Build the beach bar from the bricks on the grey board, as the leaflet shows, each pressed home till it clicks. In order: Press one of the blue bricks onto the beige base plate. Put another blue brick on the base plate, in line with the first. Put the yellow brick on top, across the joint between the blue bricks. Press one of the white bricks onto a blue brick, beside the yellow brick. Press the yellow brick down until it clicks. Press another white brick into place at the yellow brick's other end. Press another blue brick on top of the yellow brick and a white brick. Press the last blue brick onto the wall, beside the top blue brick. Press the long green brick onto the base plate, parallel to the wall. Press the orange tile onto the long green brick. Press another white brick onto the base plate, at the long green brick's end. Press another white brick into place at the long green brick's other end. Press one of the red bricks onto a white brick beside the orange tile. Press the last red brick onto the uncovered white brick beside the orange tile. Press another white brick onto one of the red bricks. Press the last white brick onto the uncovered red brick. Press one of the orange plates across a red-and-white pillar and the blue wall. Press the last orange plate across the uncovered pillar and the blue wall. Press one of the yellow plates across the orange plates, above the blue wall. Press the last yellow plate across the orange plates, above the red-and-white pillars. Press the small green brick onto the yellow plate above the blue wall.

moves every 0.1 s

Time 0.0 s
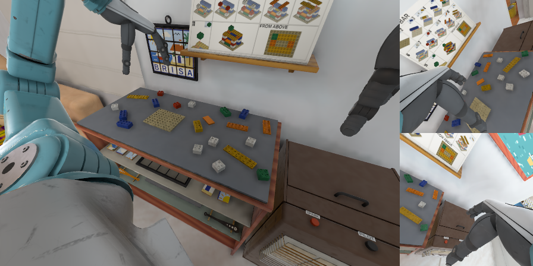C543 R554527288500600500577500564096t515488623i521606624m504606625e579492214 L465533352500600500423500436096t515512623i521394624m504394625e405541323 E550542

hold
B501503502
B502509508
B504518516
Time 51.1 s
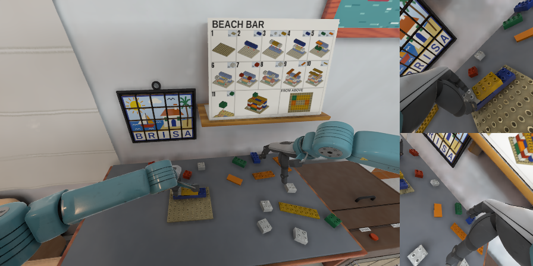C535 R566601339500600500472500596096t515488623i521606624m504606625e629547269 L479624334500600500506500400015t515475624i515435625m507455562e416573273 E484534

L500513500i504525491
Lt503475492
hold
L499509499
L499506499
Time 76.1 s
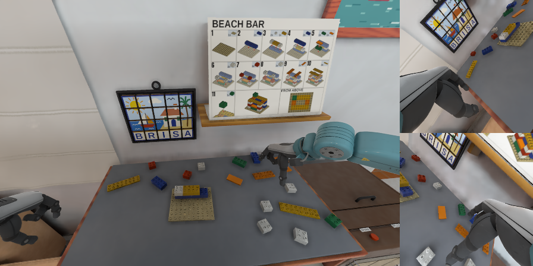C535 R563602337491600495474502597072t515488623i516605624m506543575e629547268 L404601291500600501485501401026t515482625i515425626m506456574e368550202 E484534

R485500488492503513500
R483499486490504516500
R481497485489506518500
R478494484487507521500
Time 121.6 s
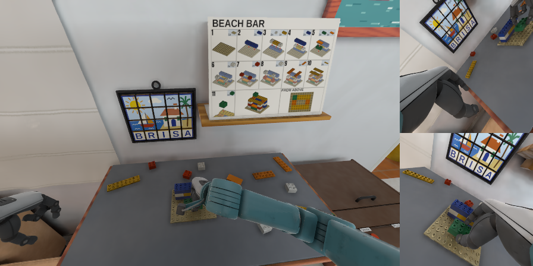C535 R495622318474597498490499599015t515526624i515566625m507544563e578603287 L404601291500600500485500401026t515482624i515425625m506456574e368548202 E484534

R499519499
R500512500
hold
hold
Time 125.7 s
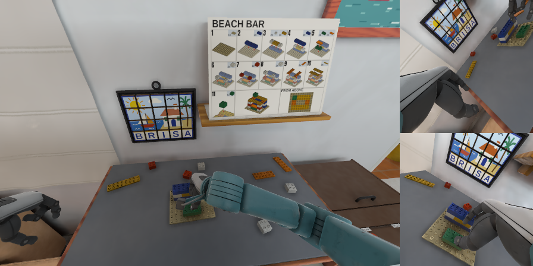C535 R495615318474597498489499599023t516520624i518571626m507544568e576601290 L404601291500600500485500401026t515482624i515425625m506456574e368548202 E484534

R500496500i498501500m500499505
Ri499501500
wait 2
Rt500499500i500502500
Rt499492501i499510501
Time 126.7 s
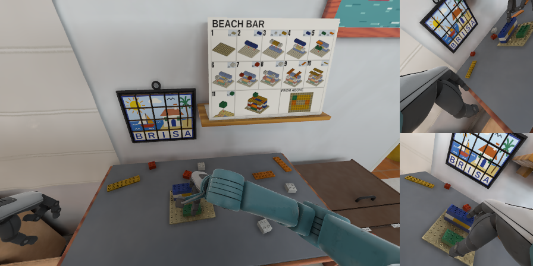C535 R495614318474597498489499599056t515500626i515598626m507543574e576601290 L404601291500600500485500401026t515482624i515425625m506456574e368548202 E484534

hold
hold
hold
hold
hold
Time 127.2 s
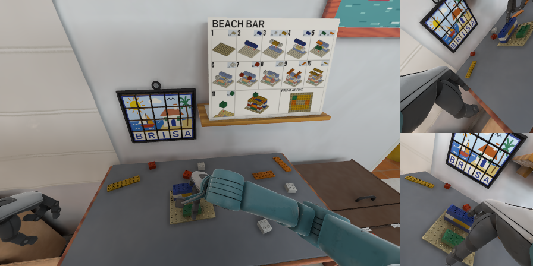C535 R495614318474597498489499599070t515488623i516603625m507543574e576601290 L404601291500600500485500401026t515482624i515425625m506456574e368548202 E484534

R504500503500497499500t500505501i500498500
R510499508500494498500t500511501i500492501
R520498517501488497500t500512502i500490501
R529498524501482495500t500509502i500495501m500500499
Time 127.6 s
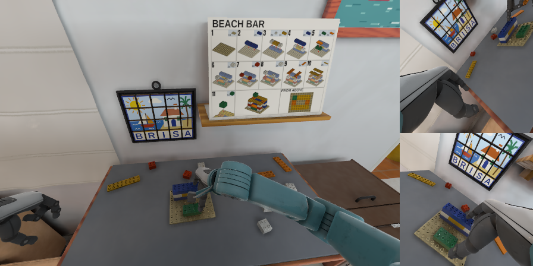C535 R501613323478597495476499597055t516498625i516593627m507543574e582598291 L404601291501600500485500401026t515482624i515425625m506456574e368548202 E484534

R538501531502477494500t499501500i499506498m500501500
R543504535503474494500t499502499i499502498
R544511536503473493500t500500499i500500499m500500501
R544516535504473494500t500502500i500497500
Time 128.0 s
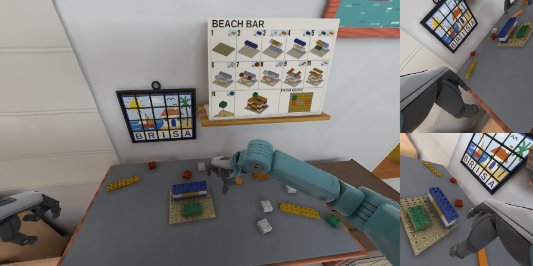C535 R518616337490599493443500582054t515501624i515595625m507544574e600586290 L404601291500600500485500401026t515482624i515425625m506456574e368548202 E484534

R543522534505474495500t500502500i500498500
R541525532505475495500t501514500i501486501m500500498
R536525528505478495500t500501500i500499500m499500500
R529521523505482497500t500504500i500496500
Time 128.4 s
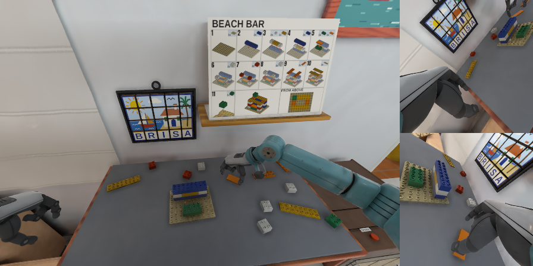C535 R533625348497600497421500561042t516508625i516586626m506544573e607580288 L404601291500600500485500401026t515482624i515425625m506456574e368548202 E484534

R519515515503488498500t500494500i500505499m500500501
R511510508502493498500
hold
hold
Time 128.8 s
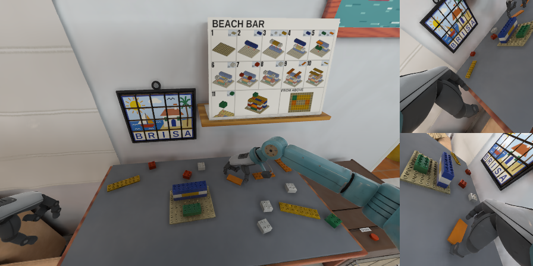C535 R539630353500600500414500551049t516503625i515591625m506543574e607580288 L404601291500600500485500401026t515482624i515425625m506456574e368548202 E484534

hold
hold
R500504500
R500507499
R499510499
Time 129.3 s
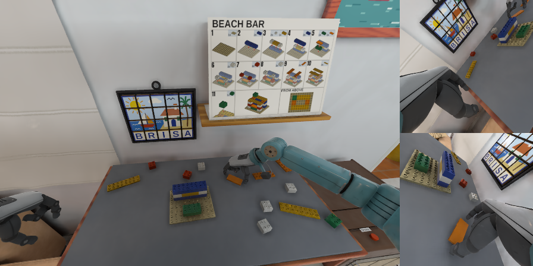C535 R539631353500600500414500551050t516503625i515591625m506543574e607581288 L404601291500600500485500401026t515482624i515425625m506456574e368548202 E484534

R499511499
R500511500
R501510499
R502511499
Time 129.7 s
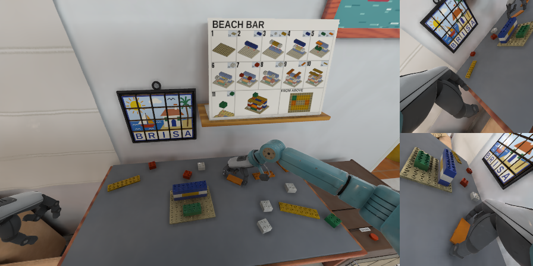C535 R539633353500600501414500551051t516501624i516591625m506543574e606582288 L404601291500600500485500401026t515482624i515425625m506456574e368548202 E484534

Rt499502500i499500500
hold
Rt499503500
hold
Rt500504499i500495493
Rt500507494
Rt500508493i500495493
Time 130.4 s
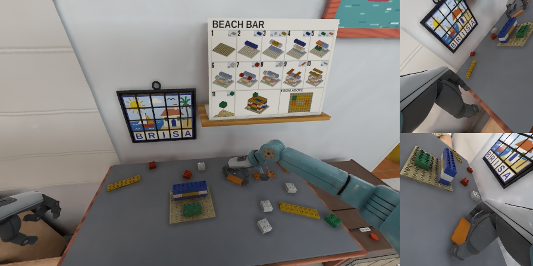C535 R539633353501600500414501552047t516502622i515585619m506543574e606582288 L404601291500600500485500401026t515482624i515425625m506456574e368548202 E484534

Rt499507493i500496492
Rt499507492i500496492
Rt500507491i500496493
Rt500505496i500499499
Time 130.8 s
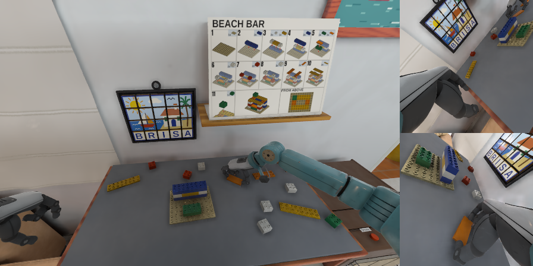C535 R539635352501600500414501551037t515511612i515582611m506543574e606582287 L404601291500600500485500401026t515482624i515425625m506456574e368548202 E484534

Rt500503501i500497502m500500499
Rt500503504i501495503m500500497
R500501500i501495501
R500501500t500505499i501494498m500500497
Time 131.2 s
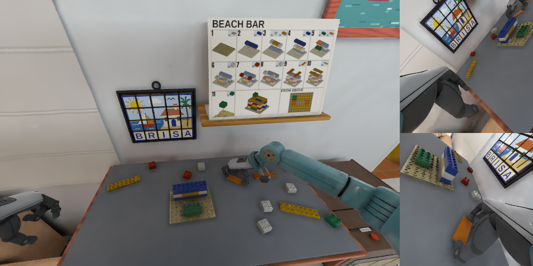C535 R539635353500600500414500551036t515511614i515581613m506544572e606582287 L404601291500600500485500401026t515482624i515425625m506456574e368548202 E484534

R501499500m500500497
R501497500
R500494500i500496499m500500497
R499493500
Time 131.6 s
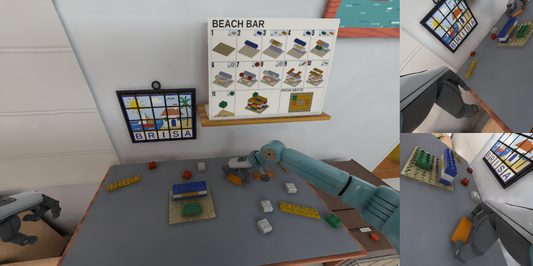C535 R539633352500600500414500551036t515511613i515580612m506544568e607582287 L404601291500600500485500401026t515482624i515425625m506456574e368548202 E484534

R499493499t500505499m500500497
R495490495500497500500
R487484490500494500500
R477477483500490500500i501496499m500501498
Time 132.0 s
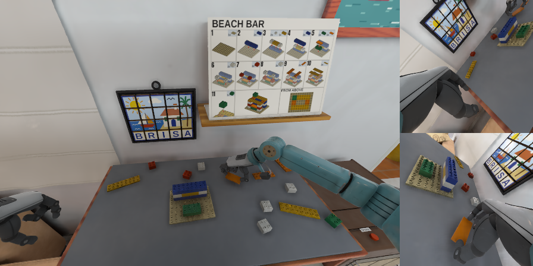C535 R536629350500600500412500548036t515512612i515580612m506544566e607580288 L404601291500600500485500401026t515482624i515425625m506456574e368548202 E484534

R467471475500486500500
R460469469499482500500e488495514
R456472466499481500500
R453479465500480500500
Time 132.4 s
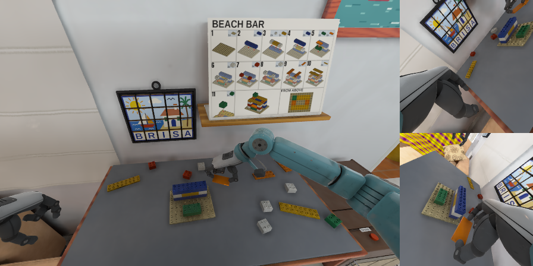C535 R521617339500600500403500526036t515512612i516580612m506545565e602579293 L404601291500600500485500401026t515482624i515425625m506456574e368548202 E484534

R452489464500479500500
R453501464499479500500
R456513466499480501500
R463522472500484501500
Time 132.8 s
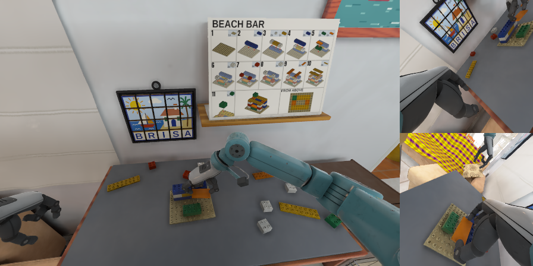C535 R499618322500600500400500493036t515512612i516580612m506545565e589584299 L404601291500600500485500401026t515482624i515425625m506456574e368548202 E484534

R473526480500489500500
R484523488500493500500
R493516494
R498508498
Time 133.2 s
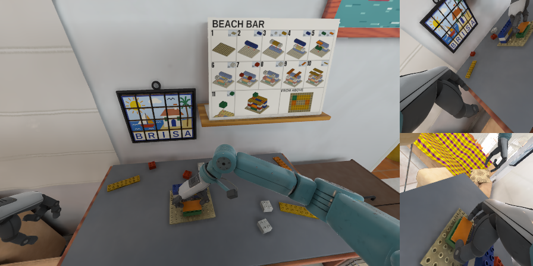C535 R493626318500600500401500485036t515512612i516580612m506545565e582588299 L404601291500600500485500401026t515482624i515425625m506456574e368548202 E484534

R500503500
hold
hold
R499501500496499498500
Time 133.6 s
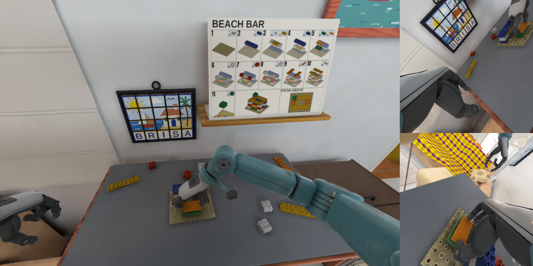C535 R493626318500600500401500485036t515512612i516580612m506545565e582589298 L404601291500600500485500401026t515482624i515425625m506456574e368548202 E484534

R499502500492499497500
R498502501
R499502501498500499500
R500503500
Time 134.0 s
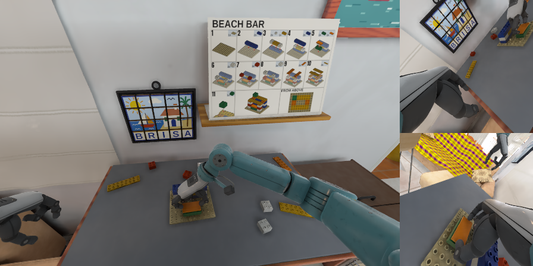C535 R493627318503600493401502484036t515512612i516580612m506545565e580589300 L404601291500600500485500401026t515482624i515425625m506456574e368548202 E484534

R500504500
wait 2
R501501499
R501499499
hold
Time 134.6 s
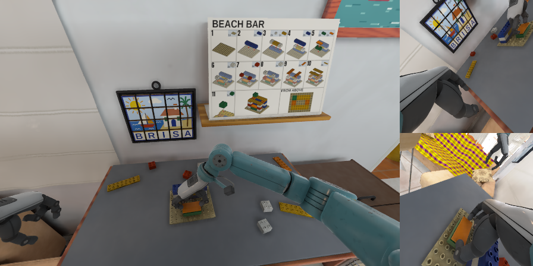C535 R493627318503600493401502484036t515512612i516581612m506545565e580589300 L404601291500600500485500401026t515482624i515425625m506456574e368548202 E484534

R501499500
hold
R500501500
R500503500
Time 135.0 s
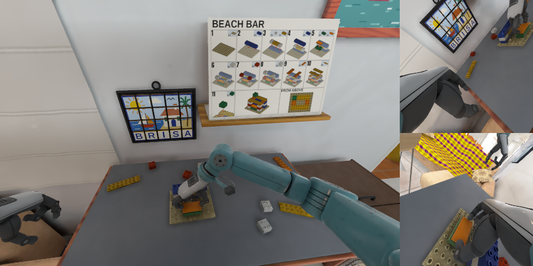C535 R493627318503600493401502484036t515512612i516580612m506545565e580589300 L404601291500600500485500401026t515482624i515425625m506456574e368548202 E484534

R500503500
R500503500
hold
hold
R500507500
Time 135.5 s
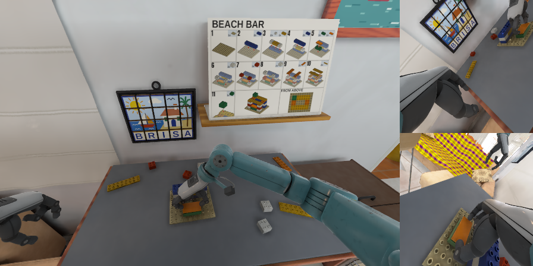C535 R493627318503600493401502484036t515511612i516580612m506545565e580589300 L404601291500600500485500401026t515482624i515425625m506456574e368548202 E484534

R500513499
R501517499
R501519499
R501519499
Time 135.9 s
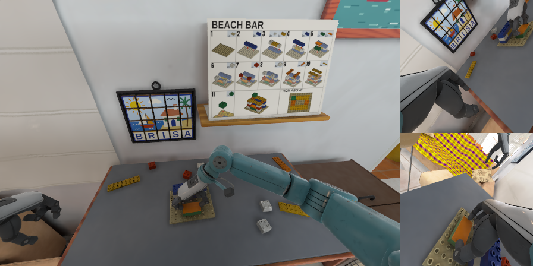C535 R493629318502600494401501484037t515511611i516580611m506545565e579589300 L404601291500600500485500401026t515482624i515425625m506456574e367548202 E484534

R501517499
R501510499
R501504499
R501503499
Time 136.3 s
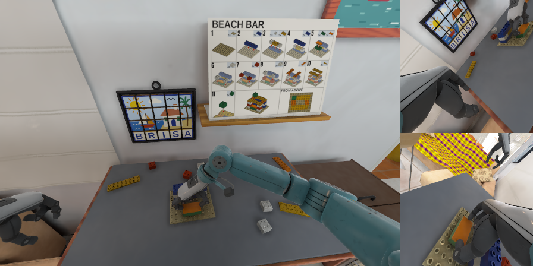C535 R493629318503600493401502484037t515511611i516581611m506545565e579589299 L404601291500600500485500401026t515482624i515425625m506456574e368548202 E484534

hold
hold
hold
hold
R500513499
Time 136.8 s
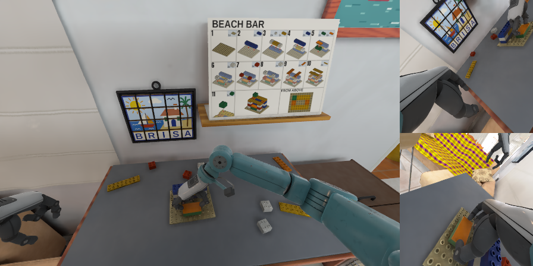C535 R493628318503600493401502484036t515511612i516581611m506545565e580589299 L404601291500600500485500401026t515482624i515425625m506456574e368548202 E484534

R501520499
R501521499
R501519499
R501511499
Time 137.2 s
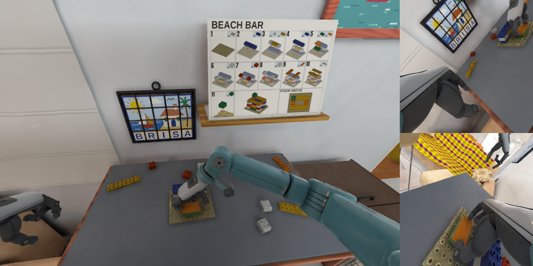C535 R493629318503600494401502484037t516511610i516581610m506545565e579590300 L404601291500600500485500401026t515482624i515425625m506456574e367548202 E484534

R501504499
R501503499
hold
hold
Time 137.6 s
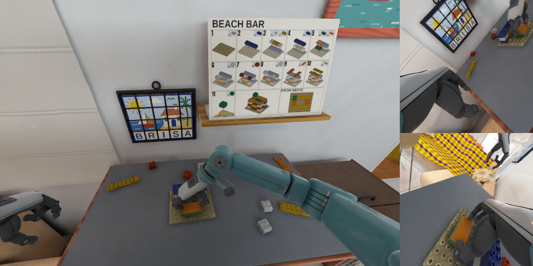C535 R493628318503600493401502484036t515511612i516581611m506545565e580589299 L404601291500600500485500401026t515482624i515425625m506456574e368548202 E484534

R500504500
hold
Rt500503500i500498499
R500503500t499500500i499500500
R500502500t500499502i500501502
R500501500i500502504
R500498500t500497505i500503505
R501493500t500496506i500503505
R501489500t500492510i501504510m500499504
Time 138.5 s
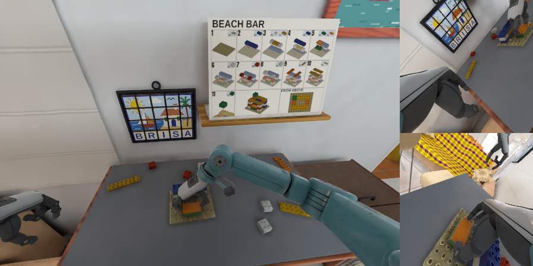C535 R493627317503600493401502484041t515508616i515584616m506545565e580589299 L404601291500600500485500401026t515482624i515425625m506456574e368548202 E484534

R500487500t500496507i500503507m500500506
R500490500t500499504i500503505m500499507
R500495500m500500506
Rt500500501i500502501
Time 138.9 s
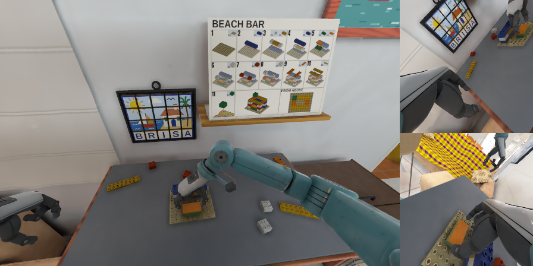C535 R493623317503600493401502484046t515505623i515589624m506544572e580587300 L404601291500600500485500401026t515482624i515425625m506456574e368548202 E484534

Rt500499500
Rm500500501
hold
Rt500498500i500502500
Rt500493501i499507501
Rt500489501i500510501
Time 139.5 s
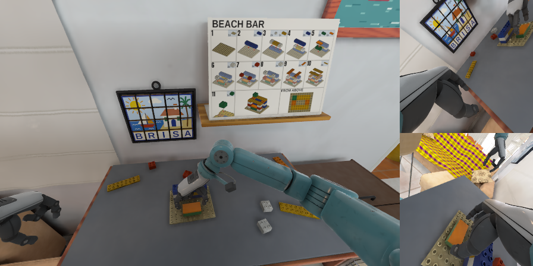C535 R493623317503600493401502484049t515503623i515591625m506544574e580587300 L404601291500600500485500401026t515482624i515425625m506456574e368548202 E484534

Rt500488500i500513499
Rt500490499
hold
hold
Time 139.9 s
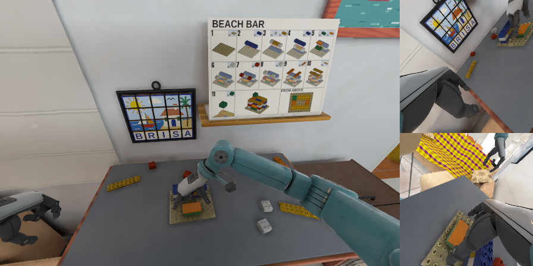C535 R493623317503600493401502484071t515488623i515605624m506544574e580587300 L404601291500600500485500401026t515482624i515425625m506456574e368548202 E484534

hold
R505498500t500502501i500497501
R514496501t500508501i500492501
R530493502501501501500t500511501i500489501
R545492503501502501500t500513501i500488501
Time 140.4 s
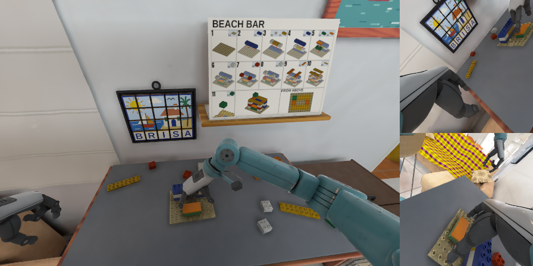C535 R500621318502600494401501485063t515493624i515597625m506544574e586586299 L404601291501600500485500401026t515482624i515425625m506456574e368548202 E484534

R558494503501502501500t500510501i500488500e552483481
R565496503502502500500i500488500
R568499504502502500500t500503498i500490500
R568502504502502501500t500507499i500495500
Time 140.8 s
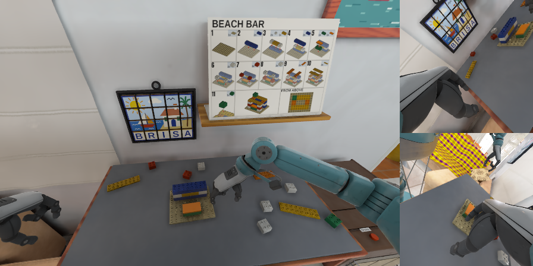C535 R525620319501600496401501488045t515504625i515583625m506544574e608578289 L404601291501600500485500401026t515482624i515425625m506456574e368548202 E484534

R567506504502503501500t500509499i500497500
R566509503t500502500i500495500
R560511503501502500500t501511499i501485498m500500498
R550512503501502500500t500503500i500501500m500500501
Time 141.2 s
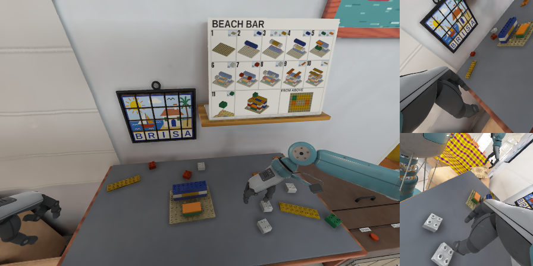C535 R552623321499600499400499491034t515511624i515576625m506544574e624565275 L404601291501600500485500401026t515482624i515425625m506456574e368548202 E484534

R533510502i500504500m500500501
R518507501m500500501
R507504501501500500500
hold
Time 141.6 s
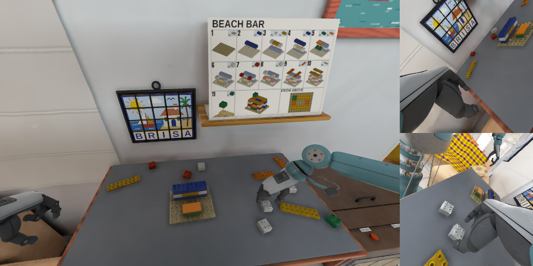C535 R562626321499600500400499492033t515514624i515580625m506544574e627560272 L404601291500600500485500401026t515482624i515425625m506456574e368548202 E484534

hold
hold
R500504499t500506500i500495500
R500508499
R500511500499500499500t500506500i500495500
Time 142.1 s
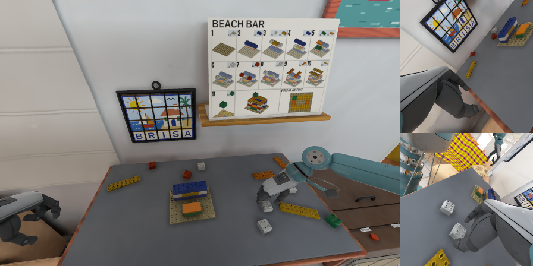C535 R562628321499600500400499492028t515517624i515576625m506544574e626560272 L404601291500600500485500401026t515482624i515425625m506456574e368548202 E484534

R500510500t500504500i500495500
R500508500t500504500i500495500
R500505500i500495500
Rt500504500i500495500
